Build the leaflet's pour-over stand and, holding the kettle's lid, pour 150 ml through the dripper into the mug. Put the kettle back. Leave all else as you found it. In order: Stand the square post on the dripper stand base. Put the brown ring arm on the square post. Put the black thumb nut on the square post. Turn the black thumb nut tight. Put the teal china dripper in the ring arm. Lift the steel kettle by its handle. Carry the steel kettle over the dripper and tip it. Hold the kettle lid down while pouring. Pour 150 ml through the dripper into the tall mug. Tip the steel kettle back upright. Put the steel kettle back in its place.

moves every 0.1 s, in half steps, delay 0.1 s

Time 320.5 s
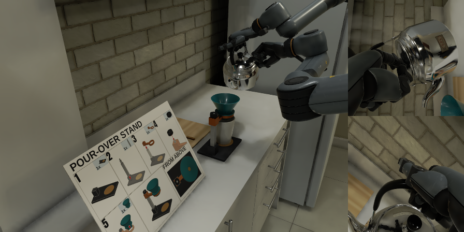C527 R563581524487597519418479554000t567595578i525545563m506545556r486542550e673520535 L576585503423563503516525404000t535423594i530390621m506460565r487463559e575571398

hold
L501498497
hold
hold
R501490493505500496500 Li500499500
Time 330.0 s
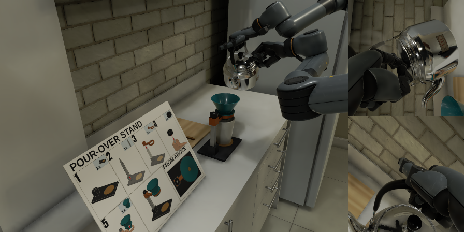C527 R563581524486598516419480554000t567595578i525545563m506544556r486542549e674530539 L576585503423563503516524404000t535423594i530390621m506460565r487463559e575572399

Re501490497
Re501492497
Re501490497
hold
hold
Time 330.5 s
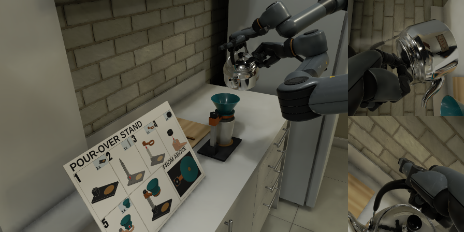C527 R563581524486598516419480554000t567595578i525545563m506544556r486542549e674530539 L576585503423563503516524404000t535423594i530390621m506460565r487463559e575572399

hold
hold
hold
hold
hold
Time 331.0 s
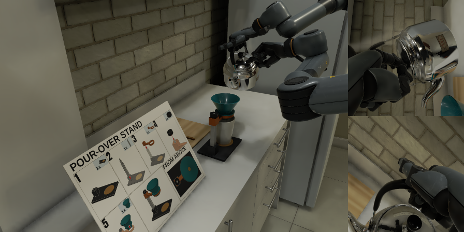C527 R563581524486598516419480554000t567595578i525545563m506544556r486542549e674529539 L576585503423563503516525404000t535423594i530390621m506460565r487463559e575572399

Li500500499
hold
hold
Li500501500
hold
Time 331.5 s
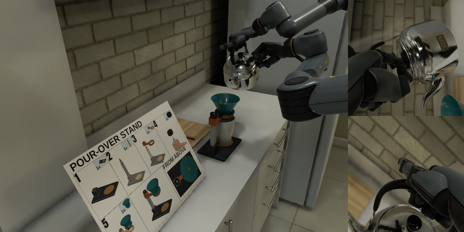C527 R563581524486598516419480554000t567595578i525545563m506544556r486542549e674529539 L576585503423563503516525404000t535423594i530390620m506460565r487463559e575572399

hold
Li500501501
hold
Li500501501
Li500500501
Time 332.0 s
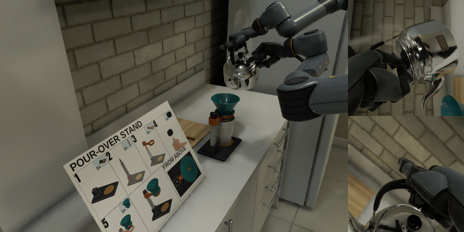C527 R563581524486598516419480554000t567595578i525545563m506544556r486542549e674529538 L576585503423563503516525404000t535423594i529391621m506460565r487463559e575572399

Li500499500
hold
Li500498499
hold
hold
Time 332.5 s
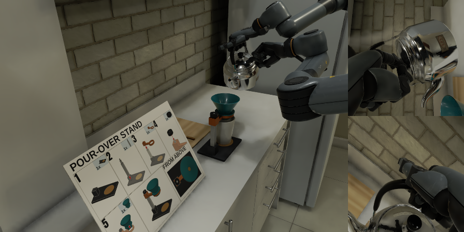C527 R563581524486598516419480554000t567595578i525545563m506544556r486542549e674529538 L576585503423563503516524404000t535423594i529391621m506460565r487463559e575572399

hold
hold
hold
hold
hold
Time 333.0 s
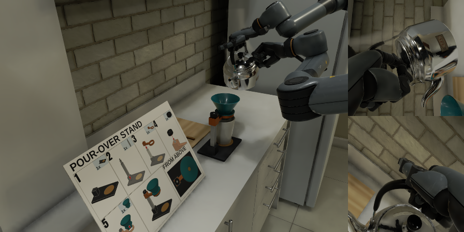C527 R563581524486598516419480554000t567595578i525545563m506544556r486542549e674529538 L576585503423563503516524404000t535423594i529390621m506460565r487463559e575572399

hold
hold
hold
Li500498499
hold
